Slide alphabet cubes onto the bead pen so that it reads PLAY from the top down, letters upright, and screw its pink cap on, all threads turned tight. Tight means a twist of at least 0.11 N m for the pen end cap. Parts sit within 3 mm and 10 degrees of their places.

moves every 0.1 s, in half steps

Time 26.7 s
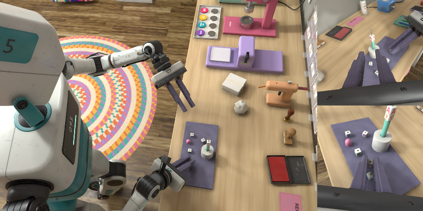C557 R510771360556560557572500431013e424751267 L510736397547550427416500445025e412736459

R499424487500486500500
R510420493500478500500
R520422497500470500500
R525426500501468501500
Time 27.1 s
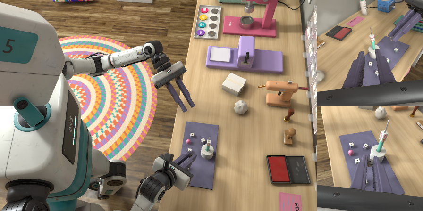C557 R511753358546560565582499443013e436744261 L510736397547550427416500445025e412736459

R528432500501468501500e569454493
R531442500500468500500e562456503
R535450499500468500500e559456509
R535462499500470500500
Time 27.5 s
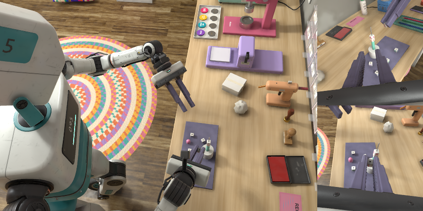C557 R518740358529560575593500464013e451734261 L510736397548550427416500445025e412736459

R533470499500472500500
R525478497501480499500
R517484500501488499500
R508492500500494500500
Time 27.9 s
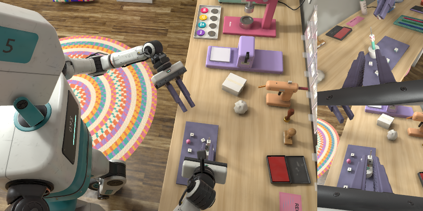C557 R524734357516560579598500480013e458728264 L510736397547550427416500445025e412736459

hold
hold
hold
hold
R503500517
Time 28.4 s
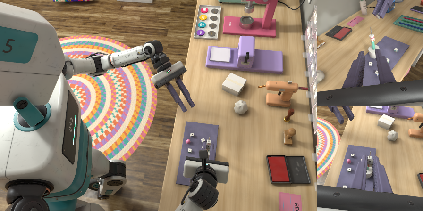C557 R524734357516560579598500481013e459727264 L510736397547550427416500445025e412736459

R507500535
R510498541
R508498537
R505500531
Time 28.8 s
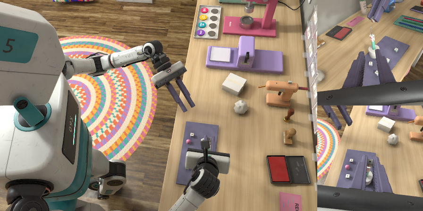C557 R526734365515560579598500481013e462726270 L510736397547550427416500445025e412736459

R504502524
R501504516
R501508507
R503512503
